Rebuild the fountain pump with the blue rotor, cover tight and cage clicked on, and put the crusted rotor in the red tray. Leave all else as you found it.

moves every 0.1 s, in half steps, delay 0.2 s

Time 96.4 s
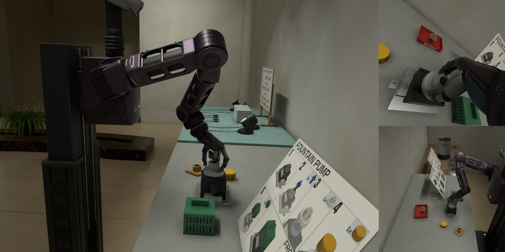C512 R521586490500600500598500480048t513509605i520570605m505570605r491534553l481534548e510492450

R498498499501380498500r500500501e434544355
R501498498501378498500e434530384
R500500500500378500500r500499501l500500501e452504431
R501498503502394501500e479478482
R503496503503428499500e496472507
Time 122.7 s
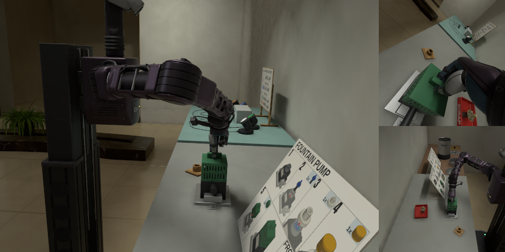C512 R521576491500600500511500599009t511525605i521546606m506547605r491536547l482535543e491510412

hold
R496498505t502512497i499495498m499497498
R496500505t500500499i500499500m500499500
Rt500498500i500502500m500502500
R494494504t500496500i500504500m501504500
R497478503t501493499i501515500m500511500r500500501l500500501
R497460501t502483498i500521499m500519500r500500503l500500503e491476495
R498438493500502500500t501489499i499517499r500499503l500499503e484466492
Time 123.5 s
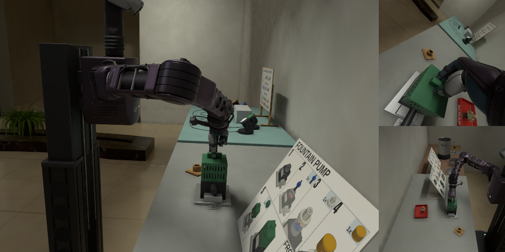C512 R520575491500600500511500599019t511520605i521551606m506552605r491536547l482535543e491509412

R498426482500504500500t501495500r500498505l501498505
R498420463500506500500i499502500l501498503
R500422445500508500500r500500503
R499428434500510500500t500501500r500500502l500500501
R499436436500510500500l500500502
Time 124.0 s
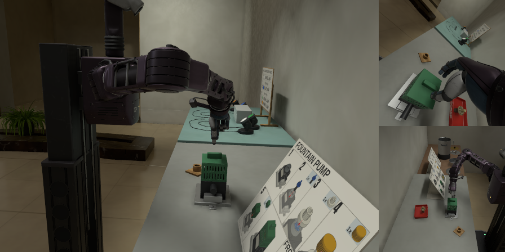C512 R520558484500600501515499599045t513510605i520568605m506568605r492534553l482533548e483503407

R499448449497510501500
R498462463r500500501
R500478481499504502500
hold
R500500500500500500500
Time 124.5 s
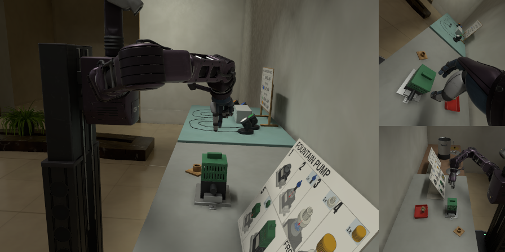C512 R520547473500600500521500598044t513511605i520567606m506568605r492534555l482533550e473502401

hold
hold
hold
hold
hold
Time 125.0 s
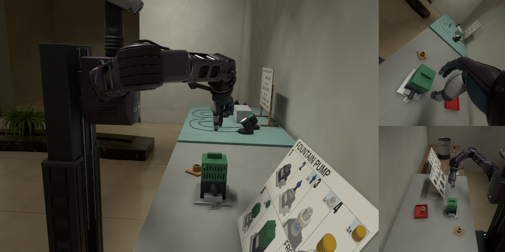C512 R520547472500600500521500598044t513511605i520567606m506568605r492534555l482533550e473502401

hold
hold
hold
hold
hold
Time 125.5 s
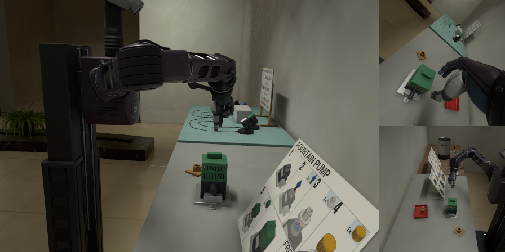C512 R520547472500600500521500598044t513511605i520567606m506568605r492534555l482533550e473502401

done
